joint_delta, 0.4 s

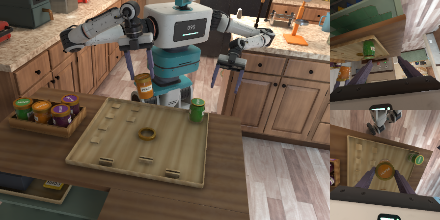R joints 125 96 -87 131 113 -107 83, 291 -364 1113, 18 13 -97, 65 72 22, 71. L joints 74 48 -82 133 41 -42 45, 443 -26 1047, 50 -73 -47, 83 56 0, 95. Torso joints 388. Base. Camera 1176 -938 1636, -66 52 -54, 58 81 8

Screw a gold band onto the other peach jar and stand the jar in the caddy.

R427641634498483419266490 L501575506507487505523500 B500500500
